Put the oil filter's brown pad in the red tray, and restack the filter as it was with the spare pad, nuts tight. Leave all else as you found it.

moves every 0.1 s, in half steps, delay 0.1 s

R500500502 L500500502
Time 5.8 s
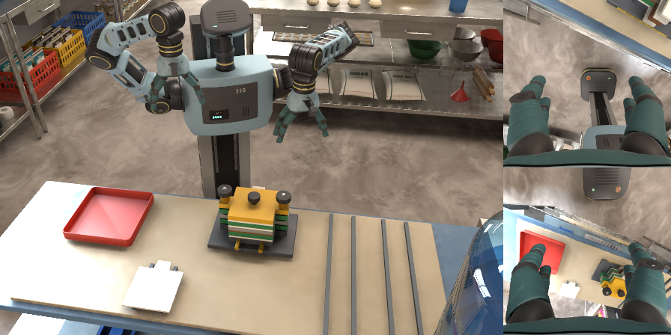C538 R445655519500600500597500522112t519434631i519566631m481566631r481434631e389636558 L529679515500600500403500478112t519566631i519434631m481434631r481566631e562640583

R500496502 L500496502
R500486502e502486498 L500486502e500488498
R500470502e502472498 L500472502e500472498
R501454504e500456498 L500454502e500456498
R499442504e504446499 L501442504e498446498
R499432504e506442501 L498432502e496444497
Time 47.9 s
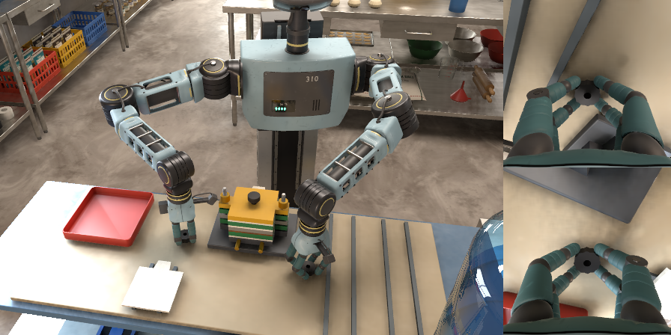C538 R451721456500600500521500402020t519482630i519518630m481518630r481482630e406659517 L529721429500600500408500462019t520517629i519482630m481482630r481519630e581646483

Rt499492500i500509500m500508500r500491500 L500498502t499510501i500491501m500490501r500509501
Ri500503500 Lt500503501m500496501r500503501
Rr500499501
hold
R502494502m500500501 L503494504
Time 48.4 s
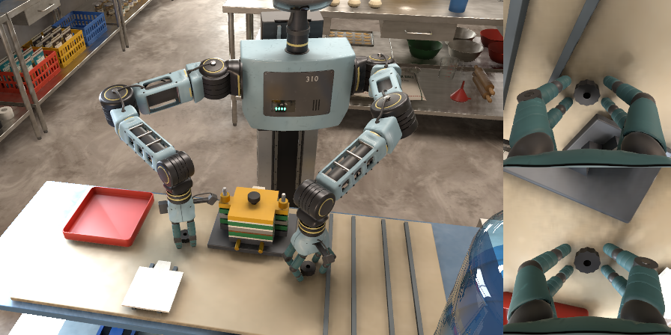C538 R451721456500600500520500402043t518470630i519530631m481529631r481470631e406659517 L529721429500600500408500462044t519530631i519470631m481470631r481530631e581647483

R502486502 L503484504
R503474504 L503468504500504500500
R503462504500502500500e498486500 L505450505500512502500
R503454506500504498500t500500501 L506444513499534504500
R505452509499508496500 L509448523499564506500
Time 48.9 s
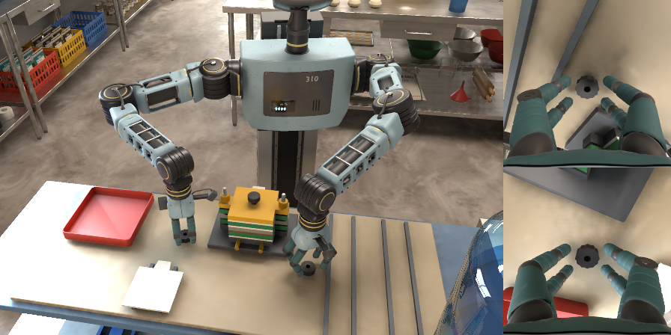C538 R452717456500600500520500402043t518470631i519530631m481530631r481470631e406658517 L529716430500600500406500465044t519530631i519470631m481470631r481530631e582644483

R506454513499512494500 L512458531499592508500e543474504
R508460517499518492500 L515468538499614510500
R511466519499520490500 L516474542497626510500
R511472521500524488500 L516478544494632513500
R513474522500524488500 L516478542492632513500
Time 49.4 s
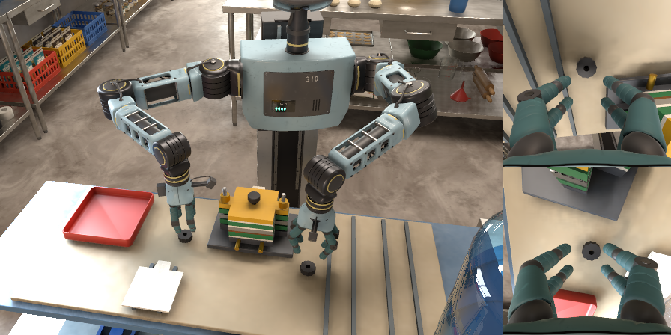C538 R453709458505600499510498400043t518470631i519530631m481530631r481470631e405655520 L531708436494600501406494533044t519530631i519470631m481470631r481530631e592639484

R513474522500526486500 L516478542490632513500
R515476524500524488500 L514478543488632514500
R515478522502524488500 L514478545486632514500e550502511
R519482524503520490500 L510480545485624512500
R525488521503518490500 L504486546485606510500
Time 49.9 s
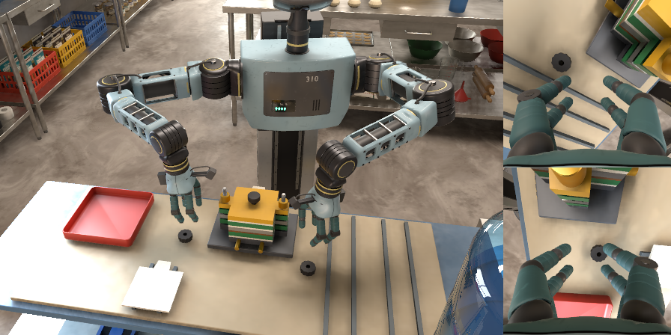C538 R456704463514599498492499400043t518470631i519530631m481530631r481470631e403654525 L534704444486599502471494596044t519530631i519470631m481470631r481530631e604640486

R531494520501514492500 L492494549489580508500
R537502517 L481504551495548505500
R534504514 L476508548498524502500
R530506512 L477508537
R521504507 L483506526
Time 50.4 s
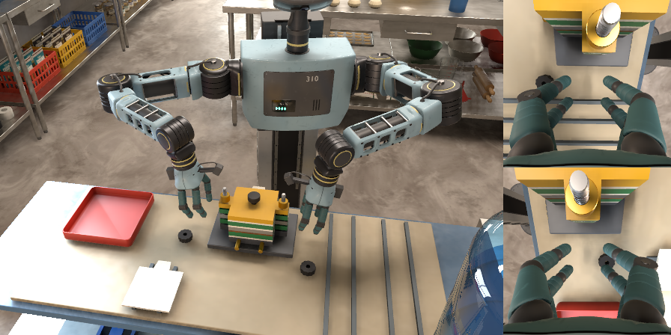C538 R462704466518598497485500401043t518470631i519530631m481530631r481470631e402654526 L531704454483598503516500599044t519530631i519470631m481470631r481530631e609640487

hold
R506500503
hold
hold
R506502501500502500500 L496502503
R514504500 L490504503
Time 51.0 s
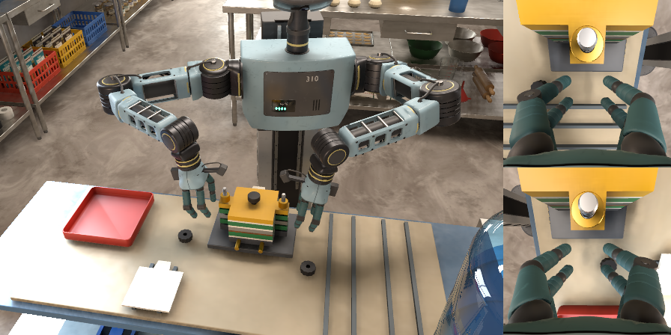C538 R464704466518598497485500401043t518470631i519530631m481530631r481470631e403654525 L529704456483598503516500599044t519530631i519470631m481470631r481530631e608640487

R524510497500500500500 L478510505
R534514495 L471514506
R538514495498496500500 L467514506498504502500
R538510495498494500500 L467510506498506502500
R530506496498494500500 L474506505
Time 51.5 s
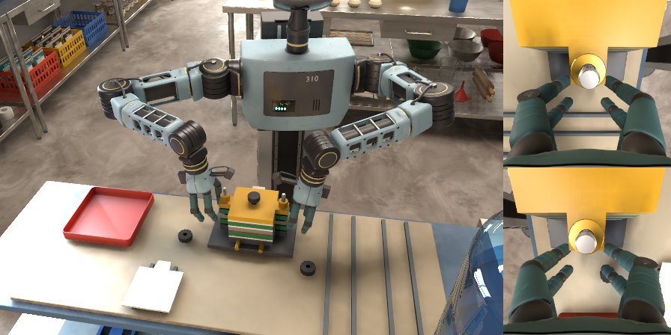C538 R469707465518598497485500401043t518470631i519530631m481530631r481470631e404655521 L524707457482598503517500598044t519530631i519470631m481470631r481530631e604641486

R522502499t500507500i500495501m500493500r500507500 L482502504498504500500t500494500i500506500m500507500r500494500
R512500500t500513500i500489501m500487500r500513500 L490500503t500488500i500512500m500513500r500488500
R506498501500502500500t500513500i500488501m500487500r500513500 L497498504500498500500t500488500i500512500m500513500r500488500
R504498501500506500500t500501500i500492500m500494500r500506500 L501498504500494500500t500497499i500505499m500505499r500495499
R502498502t500503499i500497499m500498499r500502499 L501498504502494500500t500489495i500518493m500516493r500484493
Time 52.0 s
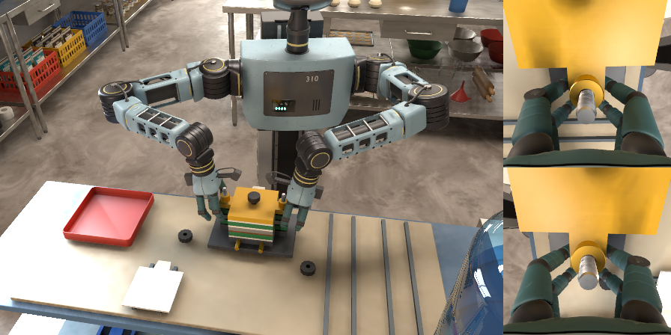C538 R472707465518598497487500401028t518479632i519523632m481518632r481481632e406656518 L521707457482598503519501598028t519522632i519477632m481481631r481519631e601642485

R502500502500506500500t500514495i500481493m500485494r500515494 L500500502t500478489i500534482m500529483r500471483
Rt500525490i500468485m500471485r500529485 Lt500472485i500541474m500535476r500465477
R502498502500502500500t500529486i500461478m500467480r500533480 L502498502500498502500t500473486i500540475m500523484r500477484
Rt501527487i500463479m500479486r500521486 Lt500470486i500543473m500524484r500476484
Rt501525489i500465481m500482488r500518489 Lt500471486
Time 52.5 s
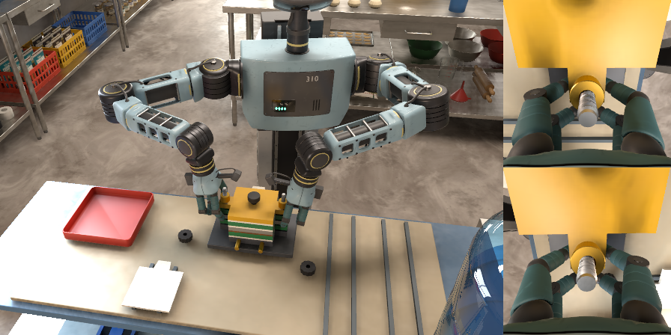C538 R472708465518598497484500401025t518480631i519521632m481505626r481495626e406656518 L521707457482598503517500599025t519520630i519479631m481495625r481505625e601642485

Rt500524489i500466482m500483489
Rt500523490i500466483m500483490r500517490 L502496502500500500500
R502496502i500467483m500484490r500516490
R502494502498500500500 L503494504498500500500
R503488504 L503490504496500501500
R503484504 L503484504
R503480504498500500500 L503480504
R503482504m500484491r500516491 L503480504
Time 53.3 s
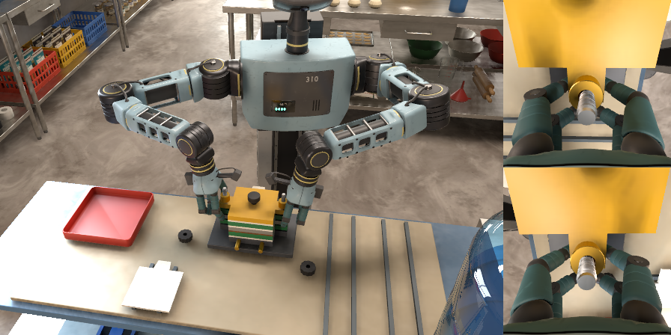C538 R472707465518598496484499401025t518480631i519521632m481505626r481495626e406656518 L521707457482598502516501599025t519520630i519479631m481495625r481505625e601641485

hold
R500486502 L503488504
Rt500522491 L503490504
L503492504500500502500
hold
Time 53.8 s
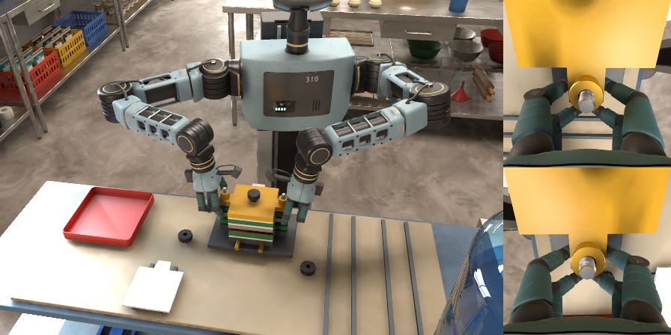C538 R472705465517598496484499401025t518480631i519522632m481505627r481494627e406655518 L521705457482598501516502599025t519520630i519479631m481495625r481505625e601640485

R503492504 L503492504
R503488504 L503488504
R503478504 L503478504
R503464504 L503464504
R503446504 L503446504e501474506
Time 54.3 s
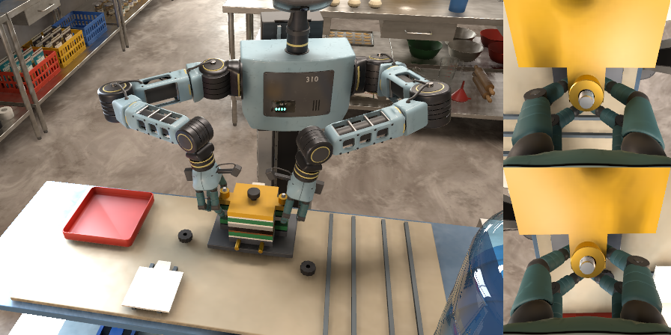C538 R472703465517598496484499401025t518480631i519522632m481505627r481494627e406655518 L521703457482598502516501599025t519520630i519479631m481495625r481505625e602640485

R503432504 L503430504
R501422504 L503420504
R501416504e505476489 L503416504e499482504
R506416503 L506416503e499470508
R514420502 L514420500e504468512
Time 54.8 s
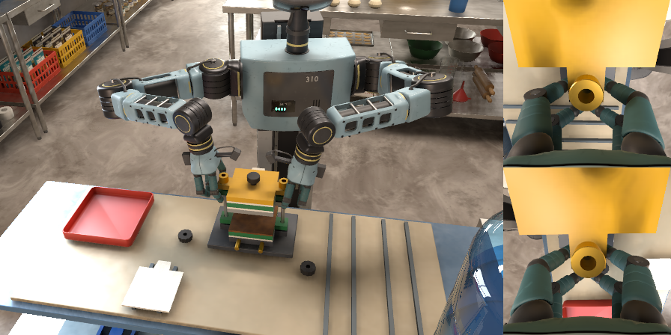C538 R472690465517598496484498401025t518480631i519522632m481505627r481494627e406653517 L521690457482598502516502599025t519520630i519479631m481495625r481505625e602634487

R532432498 L534432497
R556446495 L558446494
R585462489 L587464488
R609478485 L611478487
R625488483 L625488485
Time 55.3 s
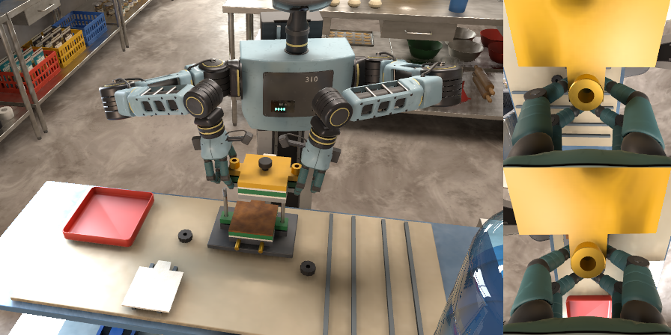C538 R481679463517598496484499401025t518480631i519522632m481505627r481494627e411649508 L530679456482598501517502599025t519520630i519479631m481495625r481505625e607630490

R631494484e583486412 L633494484
R633494484e592484417 L633494484
R633494484e599482424 L635494484
R633494484e604486432 L633496484
R633496482e607486441 L633496482
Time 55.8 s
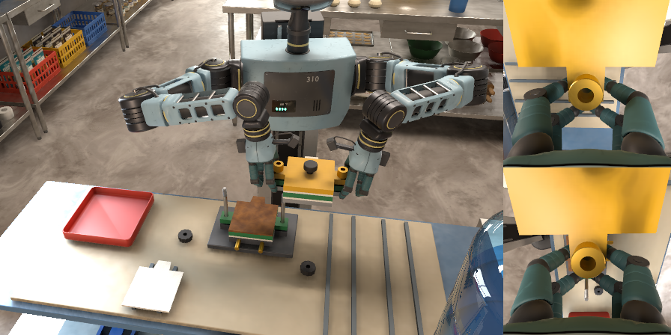C538 R508679459517599496484499401025t518480631i519522632m481505627r481494627e428646490 L556679451481598502517502599025t519520630i519479631m481495625r481505625e625633498

R623504484 L625504483
R607518488 L609516487e543518537
R582542491 L582540491e534522528
R552568495 L552564497e525526519
R526590499 L526588499e515532508
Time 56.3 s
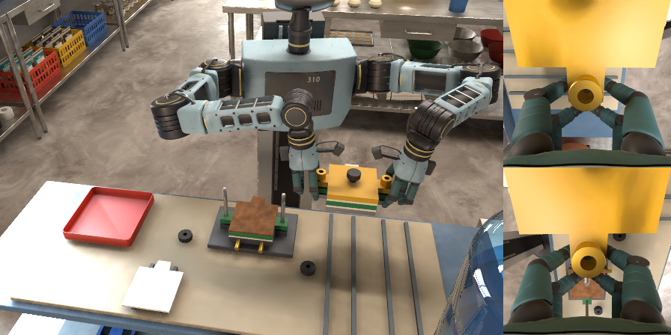C538 R531683455516599496484499401025t518480631i519522632m481505627r481494627e449644480 L579683448481598502516501599025t519520630i519479631m481495625r481505625e636637506

R508606501 L510602501t500472487i500543472e510536503
R500612502497500496500 L502608502e506540497
R498614502 L499610504e501538494
R497606504 L499602506
R497592504 L497588506
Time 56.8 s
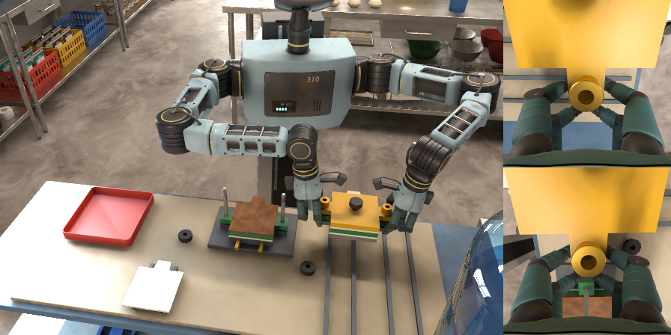C538 R533705455517598496484498401025t518480631i519522632m481505627r481494627e450653479 L582705447482598502516501599025t519520630i519479631m481495625r481505625e639645507

R497570504 L497566504498500500500
R497548504 L497546504
R497528504 L499526504
R497512504 L499512504
R499510504t500511497i500482494m500492496r500508496 L499508504t500485495i500525490m500513493r500487493
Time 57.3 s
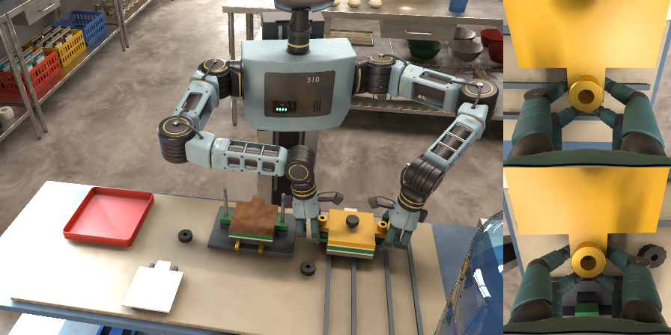C538 R533718455517598495484498401025t518480631i519522632m481505627r481494627e450660479 L582718447482598501516502599025t519520630i519479631m481495625r481505625e638650506

Rt499500500i500501500m500501500r500501500 L498504502t499500500i500501500m500499500r500499500
R498502502t500498500i500502500m500502500r500498500 L498502502t500502500i500498500m500498500r500502500
R496500503t500496500i500504500m500504500r500496500 Lt500504500i500496500m500496500r500504500
Rt501490499i500509499m500515502r500485502 L498500502t500508500i500492499m500486502r500514502
Rm500518503r500482503 L498502502t500509501i500492500m500483504r500517504
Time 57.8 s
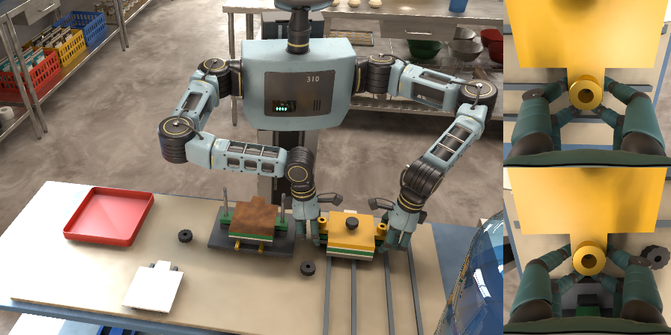C538 R533719455518598495484498401033t518476632i519526632m481509627r481491627e450661480 L582719447482598501516502599033t518524630i519475631m481491626r481509626e638650506

Rt501496500i500503499m500516503r500484503 Lt500504500i500496500m500484504r500516504
Rm500510502r500489502 Lm500489503r500511503
Rt500501500m500506501 Lt500499500r500507502
Ri500499500 Lm500496501
Rm500502500
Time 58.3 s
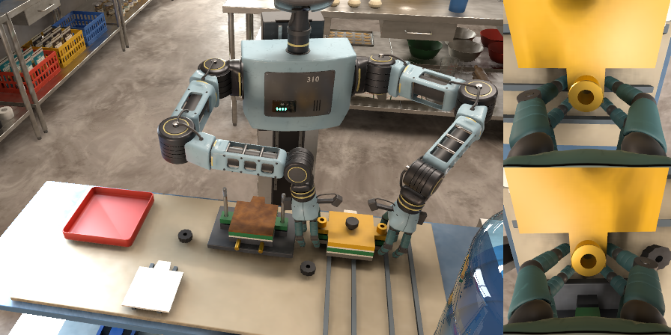C538 R533720455518598495484498401044t519470631i519530631m481528631r481472631e450661480 L582720447482598501516502599044t518530631i519470631m481472631r481528631e638651506

Rr500499500 Lm500498500r500502500
R498498500 L496498503r500502500
R496498501m500501500 L494498503r500503500
Lr500502500
Lr500501500
hold
Lr500499500
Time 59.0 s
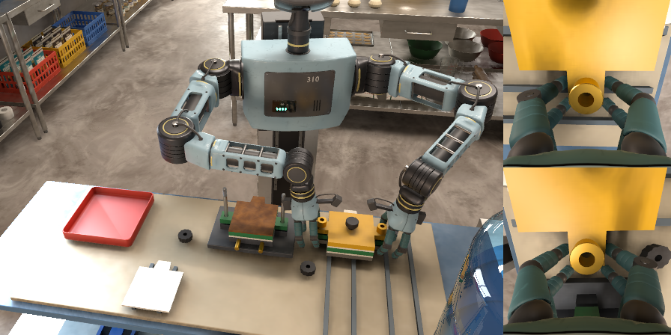C538 R533720455518598495484498401043t519470631i519530631m481529631r481471631e450661480 L581720447482598501516502599044t518530631i519470631m481470631r481530631e638651506

hold
R498496502t500497500i500503500m500504500r500496500
R498488502
R498474502
R498448502
R499424504
R499408506500502500500
